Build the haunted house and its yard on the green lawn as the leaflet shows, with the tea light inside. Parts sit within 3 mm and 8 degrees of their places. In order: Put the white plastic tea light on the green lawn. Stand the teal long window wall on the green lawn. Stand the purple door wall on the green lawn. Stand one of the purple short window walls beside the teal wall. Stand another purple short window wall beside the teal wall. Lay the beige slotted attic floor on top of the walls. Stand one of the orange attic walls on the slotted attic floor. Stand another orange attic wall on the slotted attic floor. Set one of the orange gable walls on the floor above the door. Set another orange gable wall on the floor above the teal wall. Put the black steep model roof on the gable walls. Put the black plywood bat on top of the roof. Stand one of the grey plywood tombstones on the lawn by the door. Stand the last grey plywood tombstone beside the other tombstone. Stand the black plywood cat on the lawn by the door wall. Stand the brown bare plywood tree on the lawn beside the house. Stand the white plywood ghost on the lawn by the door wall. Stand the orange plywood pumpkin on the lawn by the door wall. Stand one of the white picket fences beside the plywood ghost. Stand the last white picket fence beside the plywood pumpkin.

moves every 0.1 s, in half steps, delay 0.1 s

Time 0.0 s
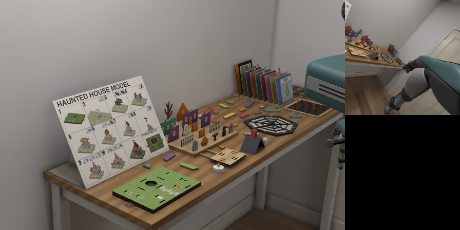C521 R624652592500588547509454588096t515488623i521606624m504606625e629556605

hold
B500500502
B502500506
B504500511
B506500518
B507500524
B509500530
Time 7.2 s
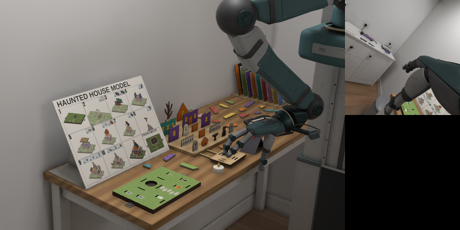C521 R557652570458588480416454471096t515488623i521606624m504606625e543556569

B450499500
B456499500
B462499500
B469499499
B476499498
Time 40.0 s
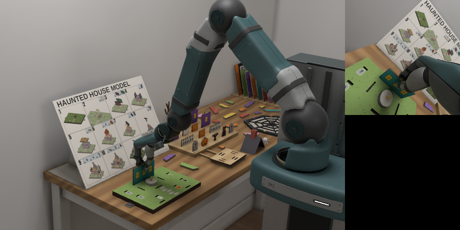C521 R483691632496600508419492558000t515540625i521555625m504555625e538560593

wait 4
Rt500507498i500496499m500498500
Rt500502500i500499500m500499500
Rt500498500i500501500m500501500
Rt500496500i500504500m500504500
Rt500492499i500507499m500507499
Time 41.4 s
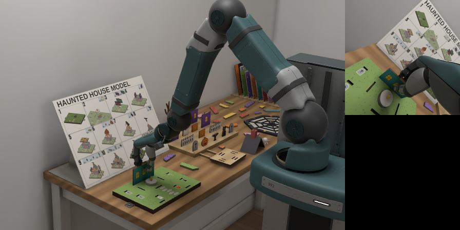C521 R483691632496600508419493558015t515532625i521562625m503562625e538560593

R500456500
R500446500
R500452500499500498500
R500464500498500496500
R500478500
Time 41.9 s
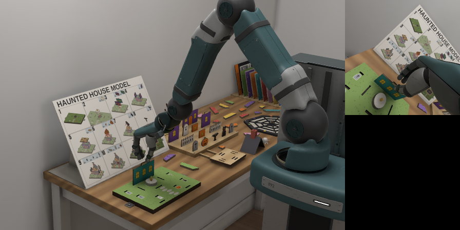C521 R483682632496600507419493558014t515532625i521561625m504562625e544554589

R500490500
hold
hold
hold
hold
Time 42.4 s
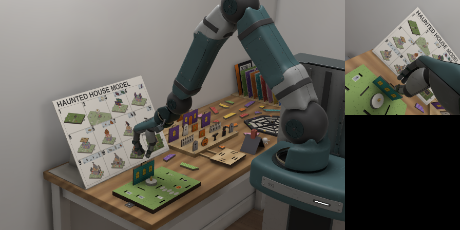C521 R483679632498600507419494558014t515532624i521561625m504562625e545552587

hold
B496500500
B488500499
B479500498
B470500497
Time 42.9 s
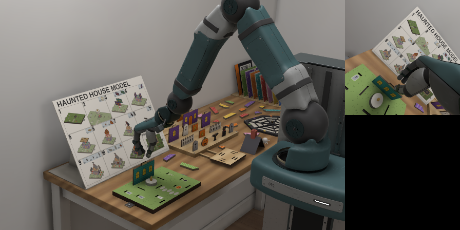C521 R484679634498600507419494558014t515532625i521561625m504562625e546552589

B463500497
B455500496
B448500495
B441500495
B436500494
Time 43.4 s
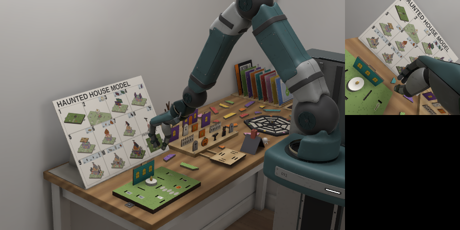C521 R497679651498600507420494559014t515532625i521561625m504562625e559552605

B432500494
B429501493
B427501493
B426501494
B425500496
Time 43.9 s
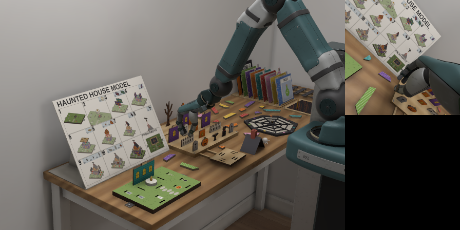C521 R521679682498600507421494561014t515532624i521561625m504562625e581552634

B426500495
B428500494
B431501493
B435501494
B440500495
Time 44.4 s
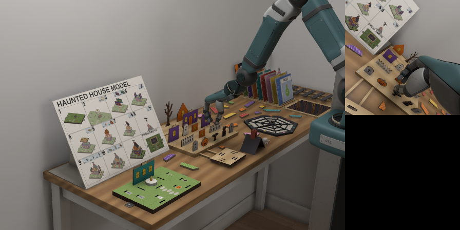C521 R546679713498600507422494563014t515532625i521561625m504562625e605552664

B446500497
B452500496
B460500495
B468500497
B477500498
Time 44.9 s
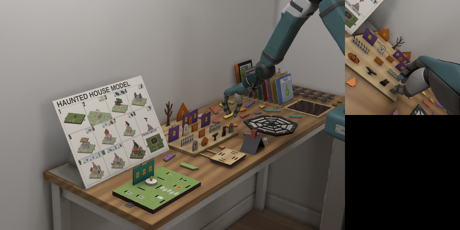C521 R564679735498600507423494564014t515532624i521561625m504562625e623552686

B485500499
hold
hold
hold
hold
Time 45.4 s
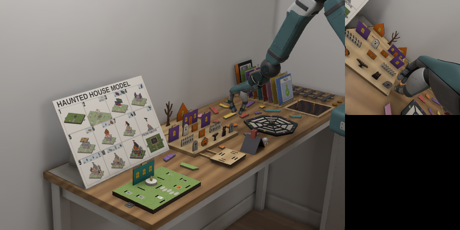C521 R569679741498600507424494564014t515532624i521561625m504562625e628552691

hold
hold
hold
R478500511500498500500t500499500i500502500m500501500
R455500522
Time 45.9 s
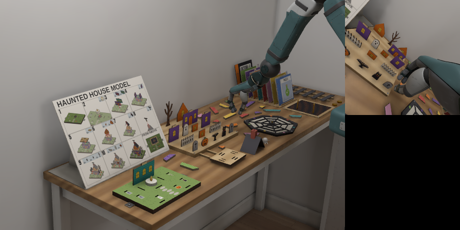C521 R569679741498600507424494564014t515532624i521561625m504562625e627552691

R427502534500496500500
R411502542500494500500
R401502545500494500500
R398502544
R400502543499496503500
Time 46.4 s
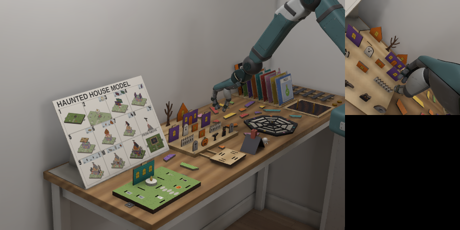C521 R551679750498600506421495561016t515531625i521563625m504563625e619560695

R401504545501496502500
R405514543501496502500
R413526538
R444542524501498502500
R477550509
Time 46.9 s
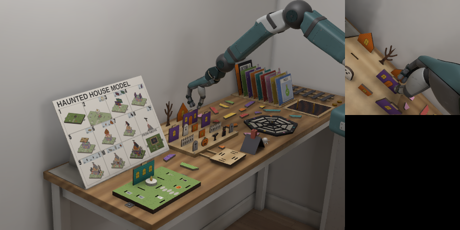C521 R526682761498600505419495559016t515531625i521563625m504563625e608577701

R497544502
R500530500
R500514500
hold
hold
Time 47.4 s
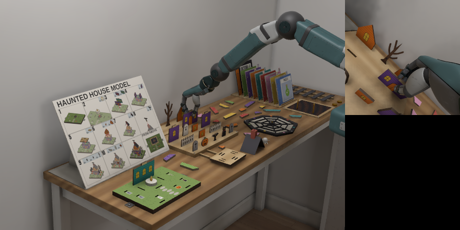C521 R523691762497600506419494558016t515531625i521563625m504563625e605585703

Rt500506500i500495500m500495500
hold
Rt500506500i500495500m500495500
Rt500505500i500495500m500495500
Rt500505500i500495500m500495500
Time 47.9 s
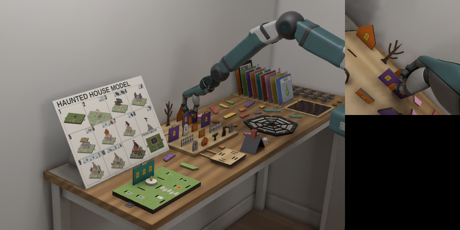C521 R523691762497600506419494558006t515537625i521558625m504558625e605585703

Rt500505500i500494500m500495500
Rt500503499i500498499m500499499
Rt501507497i500497498m500499498
Rt501512495i500495497m500498498
hold
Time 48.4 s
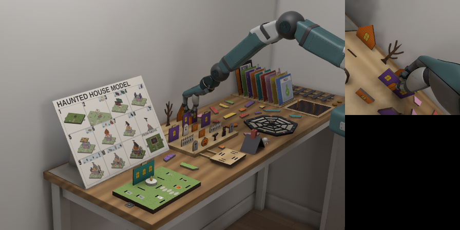C521 R523691762497600506419494558001t515539625i521555626m504555625e605585703

Rt501509497i499494498
Rm500496499
R500496500i499493498
R500478500
R500452500
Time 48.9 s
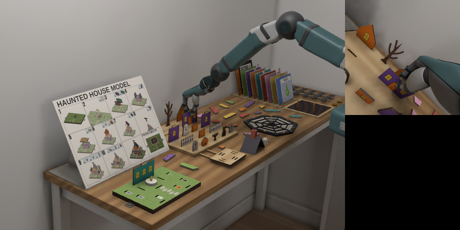C521 R523691762497600506419494558000t515540624i521555625m504555625e605585703

R500424500
R505408497
R532418483
R562444467500502500500
R581472456
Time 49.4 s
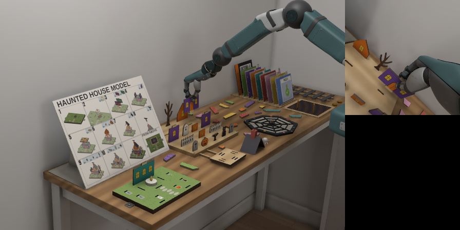C521 R525673761497600506419494558000t515540624i521555626m504555625e610573699

R590490451499504498500
R594500451
R594500451499504498500
R594500451499504498500
R594502451499504498500
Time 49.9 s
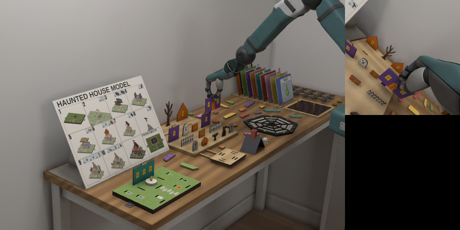C521 R548670749497600507421494560000t515540624i521555626m504555625e622556692

R594502451499504498500
R594502451499506498500
R594504451499506498500
R589510454499506498500
R563526469
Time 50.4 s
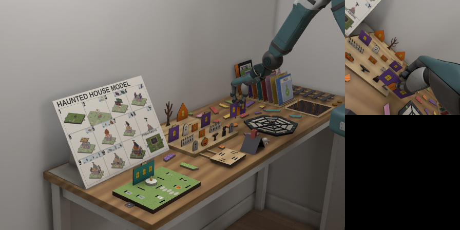C521 R572670736497600507423494564000t515540624i521555626m504555625e634546685

R533540485499502498500
R511540496
R502528499
R500512500
R500504500
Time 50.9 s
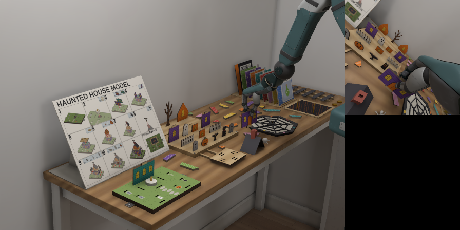C521 R580678731498600506424495565000t515540624i521555626m504555625e633547686

hold
hold
hold
B504500500
B512500501
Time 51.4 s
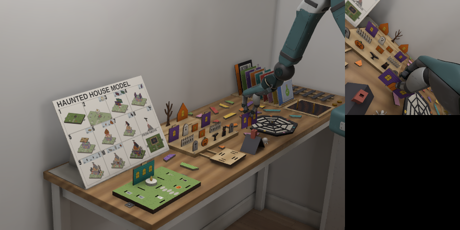C521 R581678731498600506424495565000t515540624i521555626m504555625e633547687

B521500502
B530500503
B537500504
B545500505
B552500506
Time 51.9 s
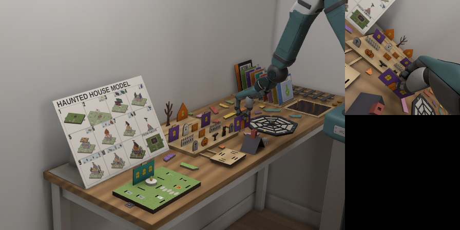C521 R571678720498600506424495565000t515540624i521555626m504555625e625547678

B558500506
B563501507
B567501507
B571501506
B574500505
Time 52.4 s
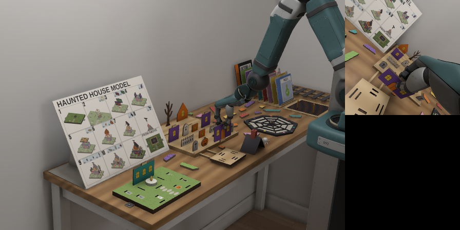C521 R549678694498600506422495563000t515540624i521555626m504555625e605547654

B575500507
B574501508
B574501508
B573501506
B569500505
